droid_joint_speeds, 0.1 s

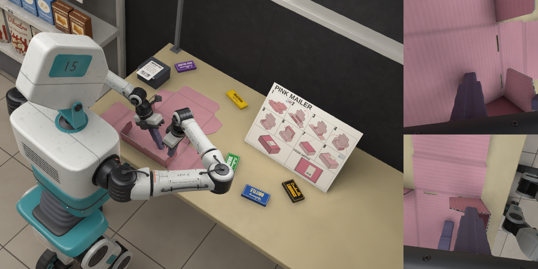R joints 85 44 -93 111 -92 78 -28, 419 -140 89, 0 15 -99, -100 -7 -1, 0. L joints 83 21 -109 90 -86 40 -111, 461 -52 16, 4 -50 -87, 5 -87 50, 0. Torso joints 367. Base. Camera -507 -813 1635, 55 32 -77, 62 -78 11

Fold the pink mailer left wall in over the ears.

[-0.06, -0.06, -0.02, -0.16, -0.03, -0.05, -0.10, 1.00, 0.00, 0.00, 0.00, 0.00, 0.00, 0.00, 0.01, 1.00, 0.000, 0.000, 0.000, 0.00]
